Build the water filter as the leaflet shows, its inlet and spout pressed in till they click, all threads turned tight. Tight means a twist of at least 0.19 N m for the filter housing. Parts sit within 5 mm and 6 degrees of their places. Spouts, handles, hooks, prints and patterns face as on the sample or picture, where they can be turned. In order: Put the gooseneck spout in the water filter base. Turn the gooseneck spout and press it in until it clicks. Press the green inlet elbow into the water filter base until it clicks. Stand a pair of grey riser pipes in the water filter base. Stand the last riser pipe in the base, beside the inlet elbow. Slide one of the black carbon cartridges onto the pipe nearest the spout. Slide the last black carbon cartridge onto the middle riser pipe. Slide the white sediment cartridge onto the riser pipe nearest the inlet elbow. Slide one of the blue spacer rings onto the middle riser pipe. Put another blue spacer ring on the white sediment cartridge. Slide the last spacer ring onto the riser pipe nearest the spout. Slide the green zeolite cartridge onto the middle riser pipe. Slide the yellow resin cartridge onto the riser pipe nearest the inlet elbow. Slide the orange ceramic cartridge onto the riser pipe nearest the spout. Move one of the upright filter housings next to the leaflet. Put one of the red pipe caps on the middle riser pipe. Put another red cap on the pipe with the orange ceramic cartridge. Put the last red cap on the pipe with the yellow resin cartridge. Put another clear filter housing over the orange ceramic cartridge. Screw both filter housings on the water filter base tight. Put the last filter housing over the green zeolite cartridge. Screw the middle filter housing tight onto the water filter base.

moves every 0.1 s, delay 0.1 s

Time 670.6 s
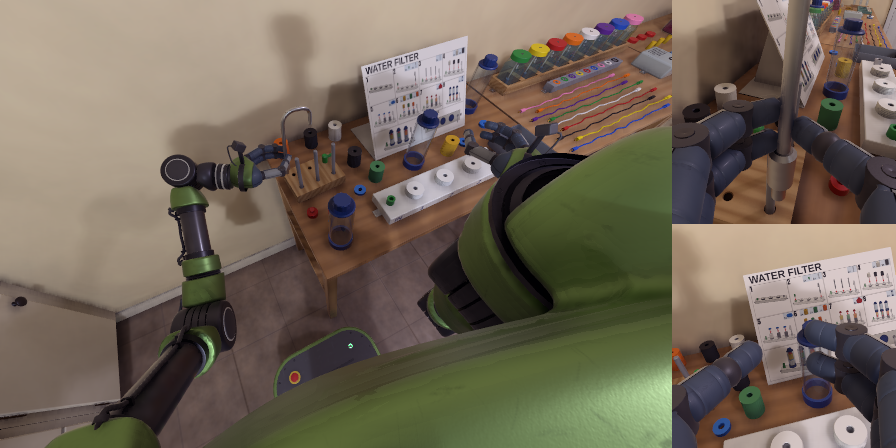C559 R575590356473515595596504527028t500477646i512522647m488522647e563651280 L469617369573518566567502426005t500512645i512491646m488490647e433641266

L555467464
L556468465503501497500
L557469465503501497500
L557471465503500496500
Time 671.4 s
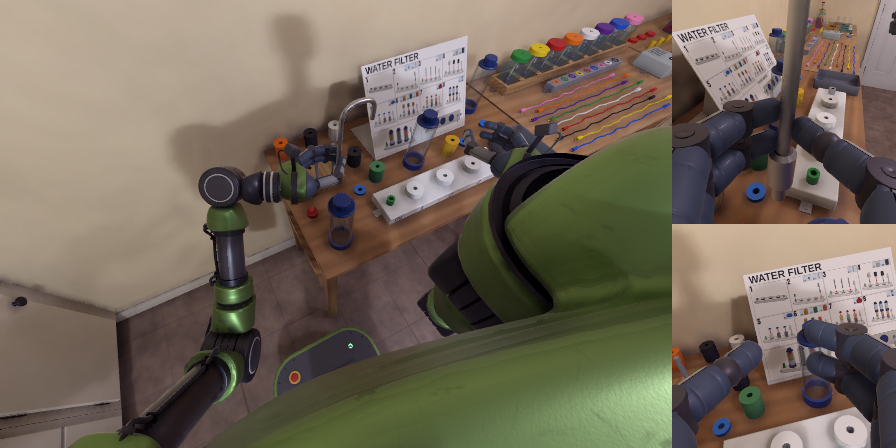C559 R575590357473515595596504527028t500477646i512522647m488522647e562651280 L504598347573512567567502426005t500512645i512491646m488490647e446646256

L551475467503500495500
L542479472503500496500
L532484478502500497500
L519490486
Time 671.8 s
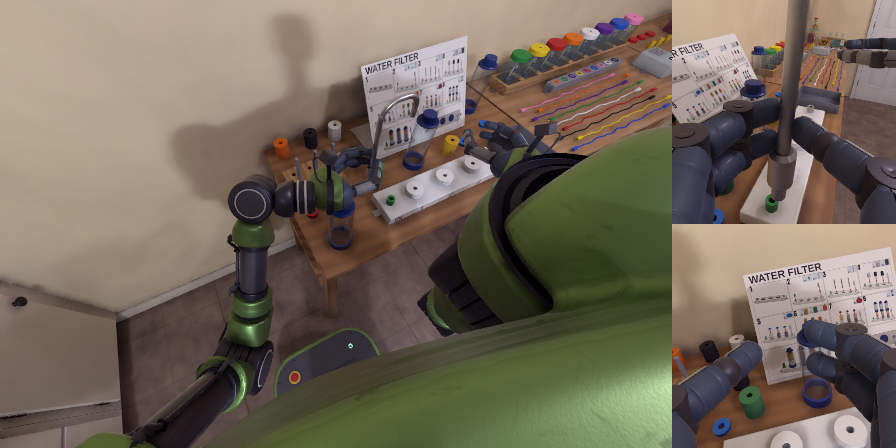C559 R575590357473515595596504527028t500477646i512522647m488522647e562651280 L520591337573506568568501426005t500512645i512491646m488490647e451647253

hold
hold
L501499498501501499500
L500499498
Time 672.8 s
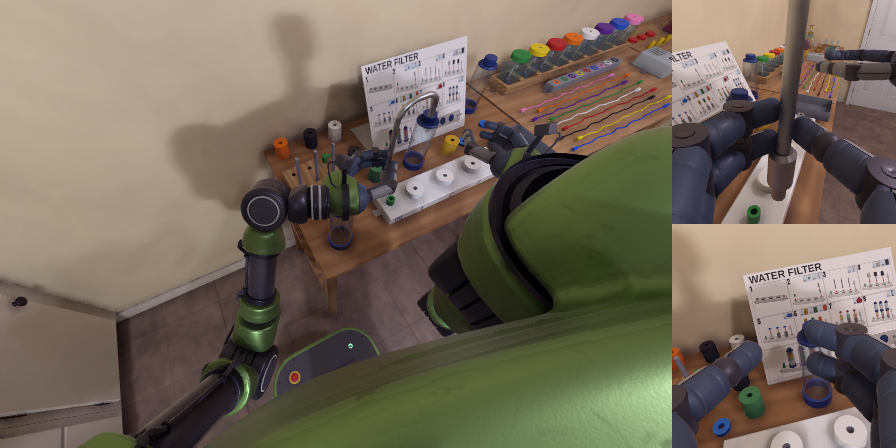C559 R575590357473515595596504527028t500477646i512522647m488522647e562651280 L523589335574505567567501426005t500512645i512491646m488490647e452647252

B498485500
B497474501
B496464501
L505501501 B494455501
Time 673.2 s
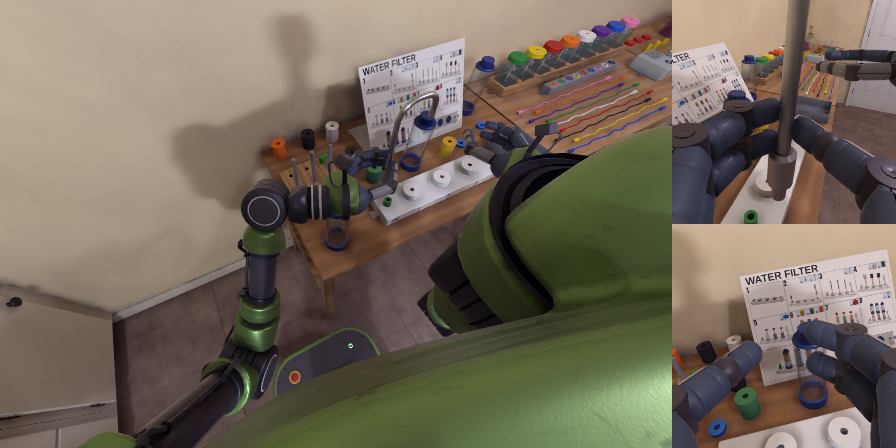C559 R576590357473515595596504527028t500477646i512522647m488522647e566651281 L524588335574504567567500426005t500512645i512491646m488490647e456647254

B493447501
B492442502
B492439502
B491437501
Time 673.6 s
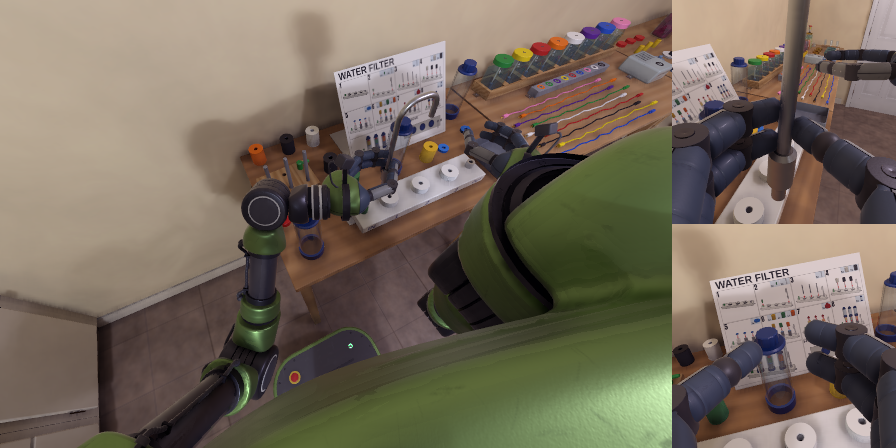C559 R575590357473515595596504527028t500477646i512522647m488522647e566651281 L523589335574505567567501426005t500512645i512491646m488490647e455647253

B492437501
B492439501
B492443502
B493448501
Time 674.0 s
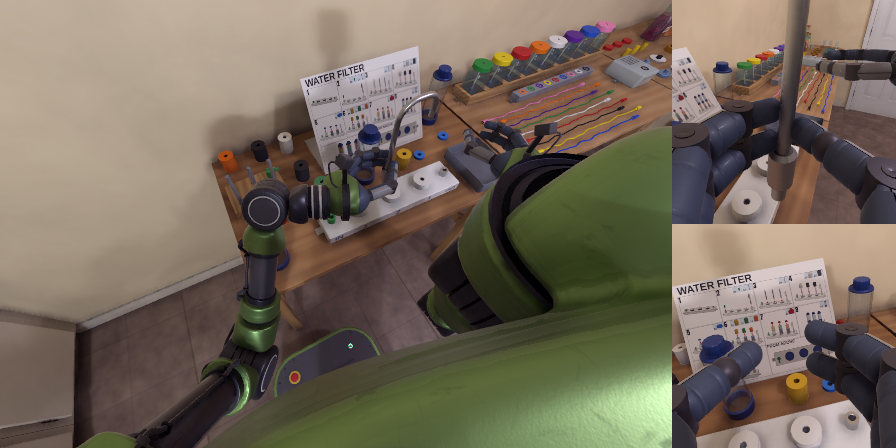C559 R575591357473515595596504527028t500477646i512522647m488522647e564651281 L523589335574505567567501426005t500512645i512491646m488490647e454647253

B494456501
B496465501
B497474501
B498485500
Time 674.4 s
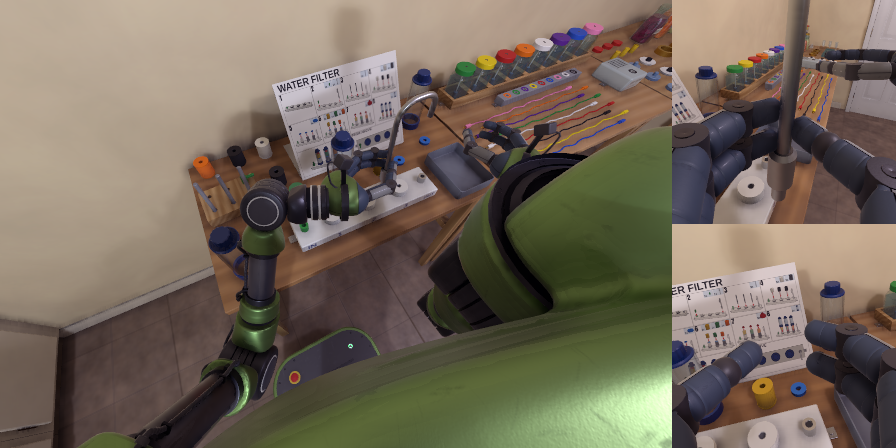C559 R574591356472515595596504527028t500477646i512522647m488522647e562651280 L522589335574505567567501426005t500512645i512491646m488490647e452647252

hold
hold
hold
hold
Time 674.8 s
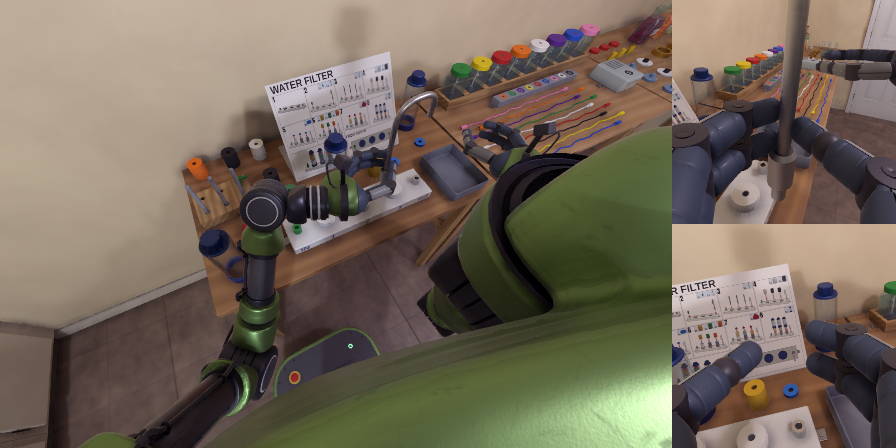C559 R575590356473515595596504527028t500477646i512522647m488522647e562651280 L523589335574505567567501426005t500512645i512491646m488490647e452647252

hold
hold
hold
hold
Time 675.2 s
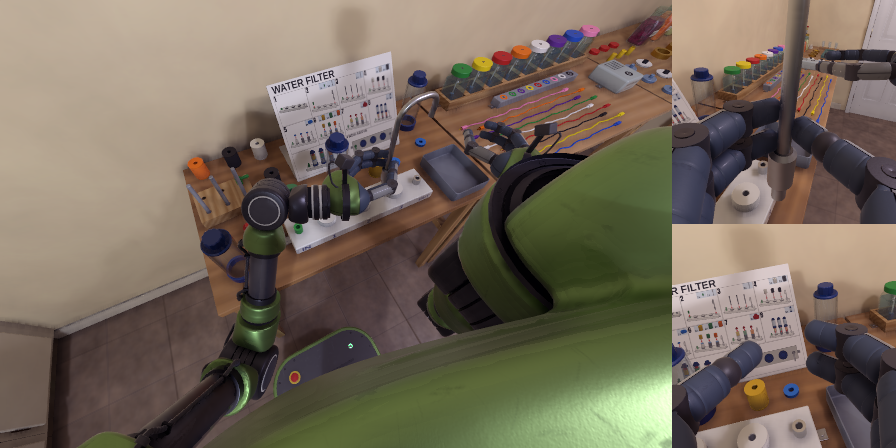C559 R575591357473515595596504527028t500477646i512522647m488522647e562651280 L523589335574505567567501426005t500512645i512491646m488490647e452647252

hold
hold
hold
L506505506
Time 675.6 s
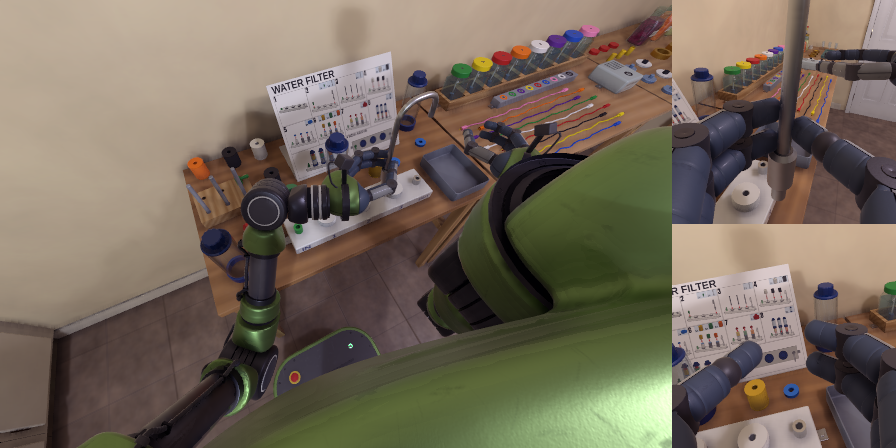C559 R575590357473515595596504527028t500477646i512522647m488522647e562651280 L523589335574505567567501426005t500512645i512491646m488490647e452647252

L512511514500501500500
L522521526501502499500
L529528536501503499500
L535534543501503498500
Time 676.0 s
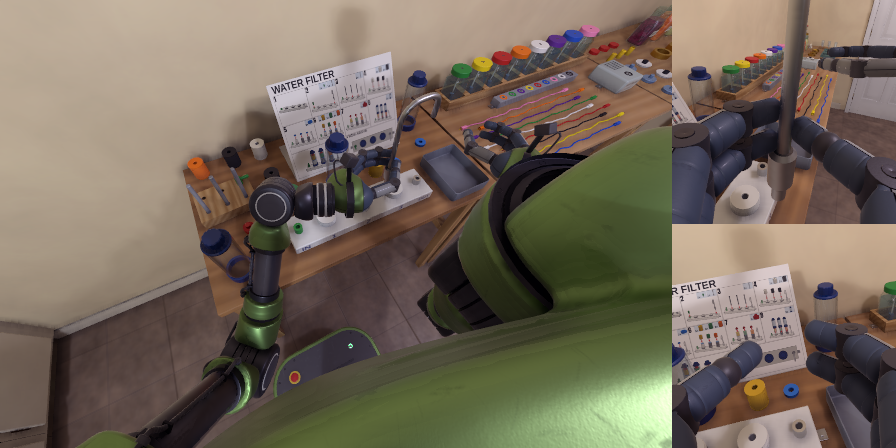C559 R575590357473515595596504527028t500477646i512522647m488522647e562651280 L528593340575504566566501425005t500512645i512491646m488490647e454646255

L538536546
L539538547501502499500
L540538548501502499500
L540538548
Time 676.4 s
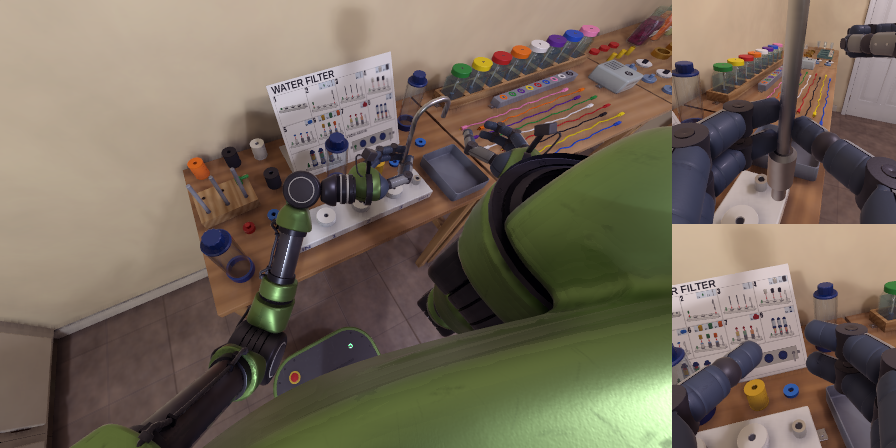C559 R575590357473515595596504527028t500477646i512522647m488522647e562651280 L540604355577502564564500423005t500512645i512491646m488490647e458642262

L540539548500501499500
L540540547
L539542545
L536544541499499501500
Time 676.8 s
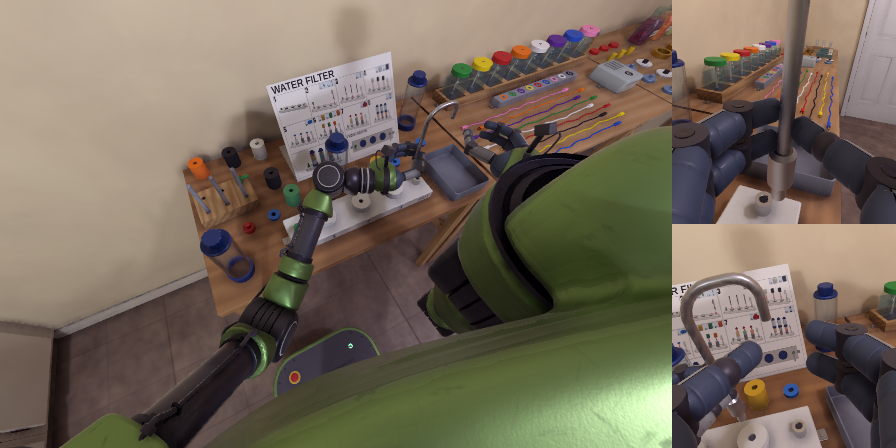C559 R575590356473515595596504527028t500477646i512522647m488522647e562651280 L553617370578501563563500422005t500512645i512491646m488490647e465633272

L532545536
L524541526499499502500
L515535517499499502500
L507523508
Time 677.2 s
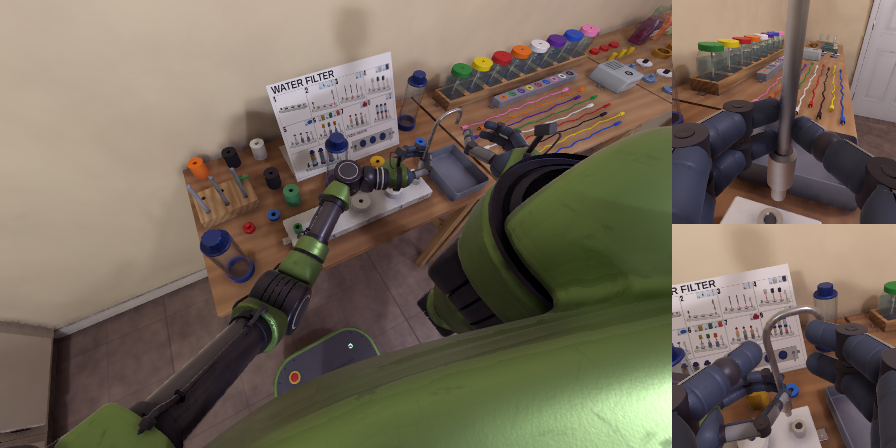C559 R575590356473515595596504527028t500477646i512522647m488522647e562651280 L563631381577503563563500423005t500512645i512491646m488490647e472623282

hold
hold
hold
hold
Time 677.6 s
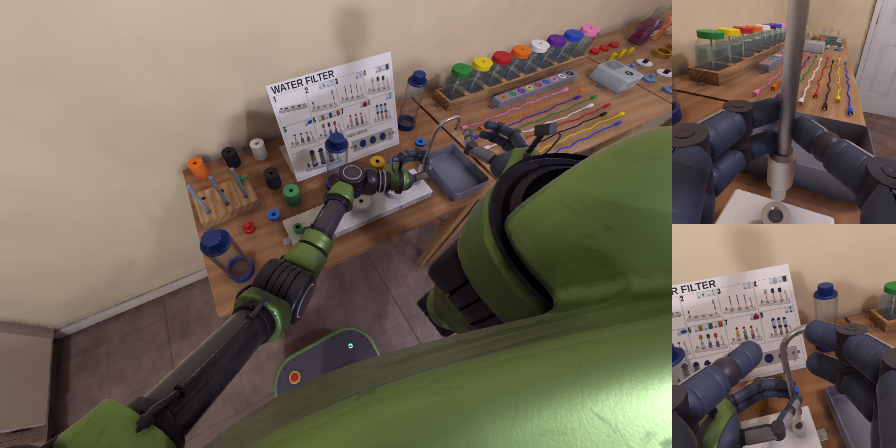C559 R575590356473515595596504527028t500477646i512522647m488522647e562651280 L564635382577504564564500423005t500512645i512491646m488490647e473621283

hold
L500506499
L500513499
L500517498
L499515498
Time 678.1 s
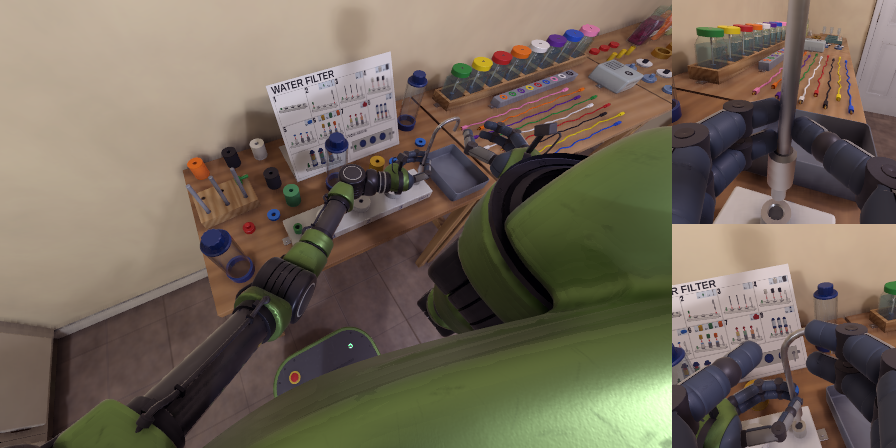C559 R575590356473515595596504527028t500477646i512522647m488522647e562651280 L564638383577504564564500423005t500512645i512491646m488490647e473620284

L499513498
L499512498
L499512498
L499511498
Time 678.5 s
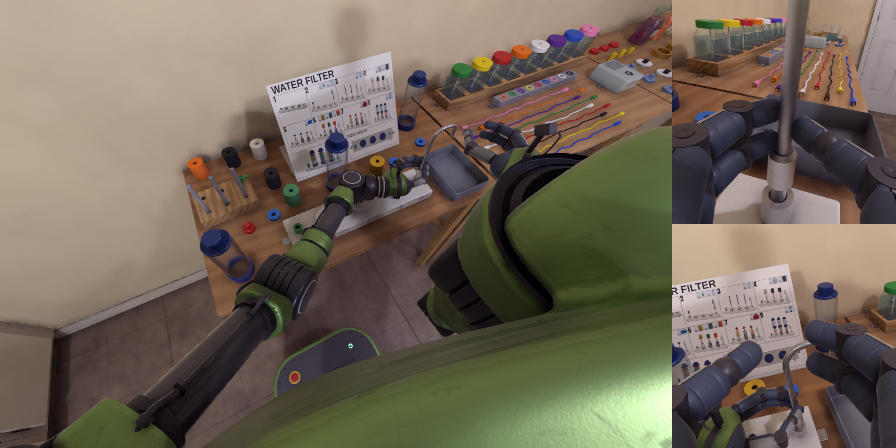C559 R575590356473515595596504527028t500477646i512522647m488522647e562651280 L564643382577504564564500423005t500512645i512491646m488490647e473618285

L500508499
Lt500489496m500511495
hold
hold
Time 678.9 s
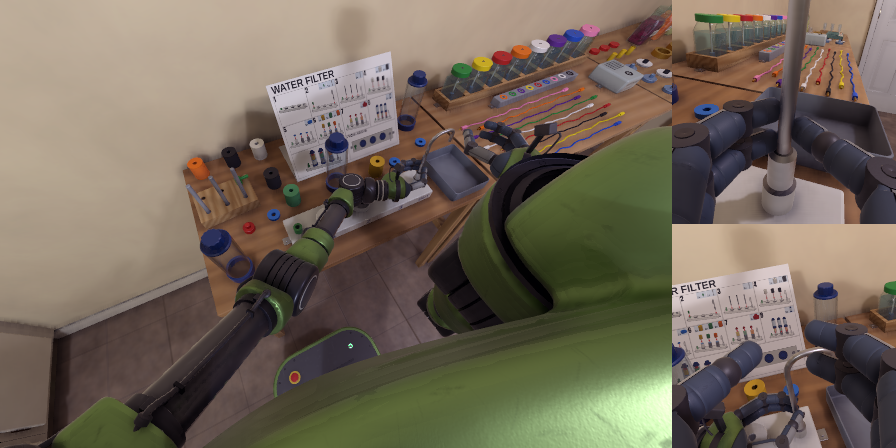C559 R575590356473515595596504527028t500477646i512522647m488522647e562651280 L564645383577504564564500423005t500512645i512491646m488491646e474617286

hold
L498499497t500492497i500507498m500508497
R499501499 Lt500497499i500502499m500503499
R499509500 L498499497t500501500i500499500m500499500
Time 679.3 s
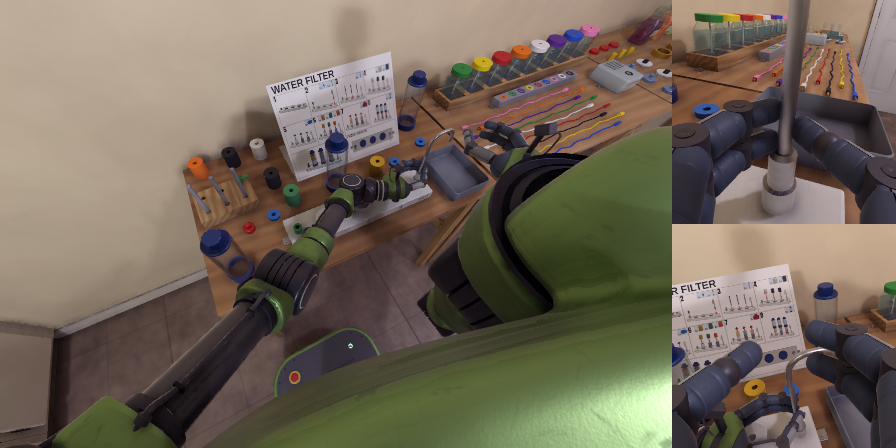C559 R575590356473515595596504527028t500477646i512522647m488522647e562651280 L564646382577504564564500423005t500513645i512490647m488490647e474617286

R498520501 L497499496t500502500i500498500m500498500
R497537504 L490499490t500503500i500497500m500497500
R496550505 L481498483t500504500i500496500m500496500
R495558507 L469496474496499500500t500510500i500489500m500489500
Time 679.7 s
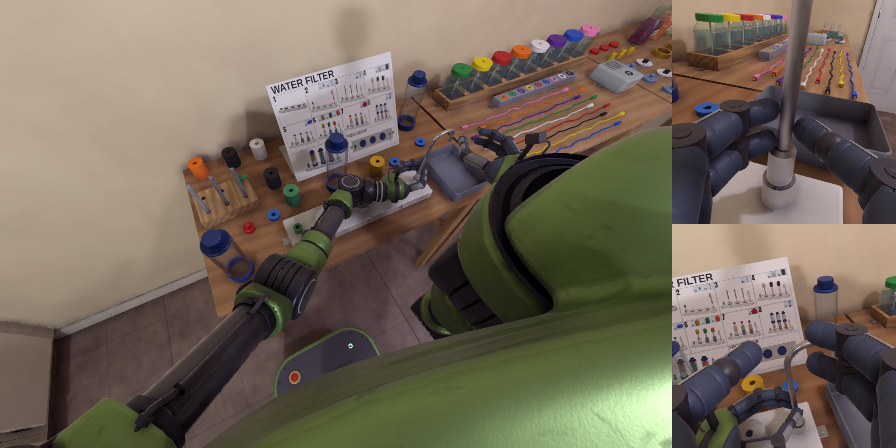C559 R574600358473515595596504527028t500477646i512522647m488522647e555652276 L562646380577504564564500423012t500516645i512487647m488487647e471622282

R494560506 L459491467492497501500t500508500
R494562507499500500500 L450489462487495503500
R494565508 L445489458483493504500i500496500
R494565510499501500500 L441489457480491505500
